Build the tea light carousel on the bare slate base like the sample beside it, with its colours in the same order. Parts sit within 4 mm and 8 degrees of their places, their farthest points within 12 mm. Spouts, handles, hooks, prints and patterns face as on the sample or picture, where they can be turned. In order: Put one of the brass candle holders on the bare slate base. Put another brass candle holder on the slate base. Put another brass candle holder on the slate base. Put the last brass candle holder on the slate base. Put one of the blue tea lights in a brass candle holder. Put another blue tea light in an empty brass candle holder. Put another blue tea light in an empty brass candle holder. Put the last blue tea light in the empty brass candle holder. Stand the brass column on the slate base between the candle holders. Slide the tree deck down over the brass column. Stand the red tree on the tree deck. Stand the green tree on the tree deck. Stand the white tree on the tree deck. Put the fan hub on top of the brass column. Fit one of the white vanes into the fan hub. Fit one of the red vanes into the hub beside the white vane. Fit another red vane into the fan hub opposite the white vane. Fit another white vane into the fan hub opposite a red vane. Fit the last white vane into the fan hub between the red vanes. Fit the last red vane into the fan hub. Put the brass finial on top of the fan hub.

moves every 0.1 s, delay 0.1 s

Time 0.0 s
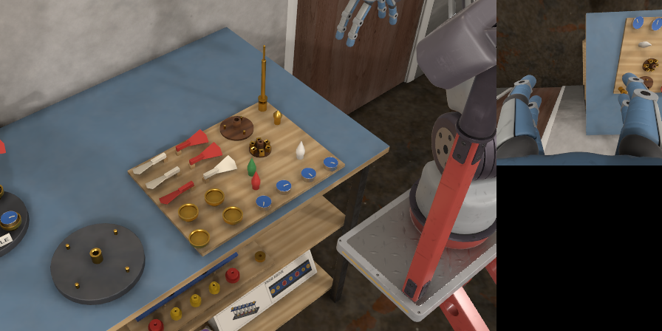C547 R577711565500600500421500438126t518426647i518574647m482574647r482426647e594594490

hold
B500500503
B500500511
B500500524
B500500536
B500500548
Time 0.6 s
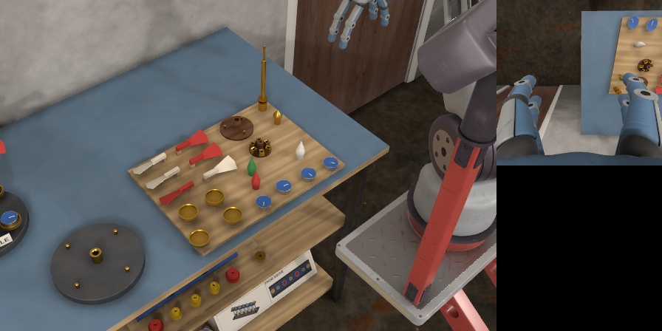C547 R567711561499600500425500434126t518426647i518574647m482574647r482426647e588594487

B500500557
B500500566
B500500573
B500500579
B500500583
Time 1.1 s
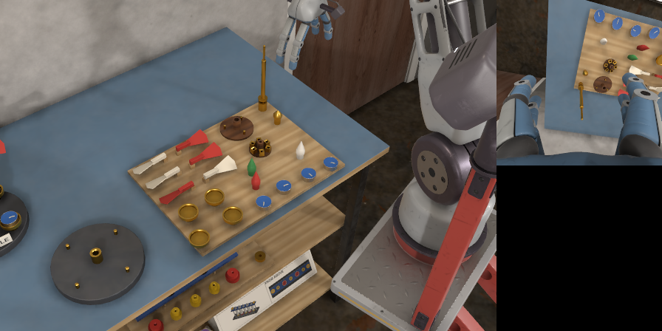C547 R529711539500600500443500418126t518426647i518574647m482574647r482426647e567594471

B500500584
B500500584
B500500581
B500500577
B500500572
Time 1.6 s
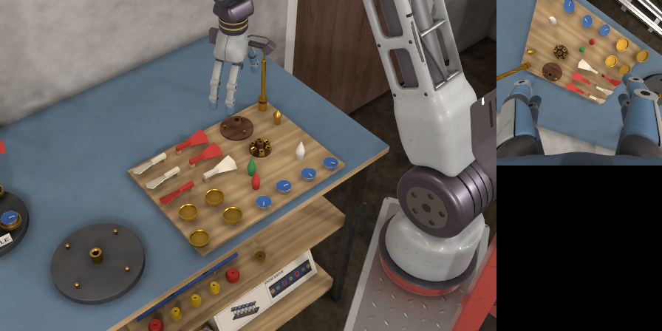C547 R491711500500600500468500405126t518426647i518574647m482574647r482426647e546594446

B500500564
B500500555
B500500545
B500500534
B500500521
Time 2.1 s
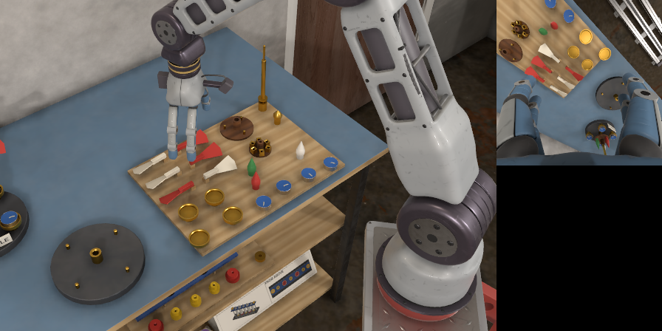C547 R473711470500600500487500401126t518426647i518574647m482574647r482426647e538594427

B500500509
hold
hold
hold
R499504500e498504500
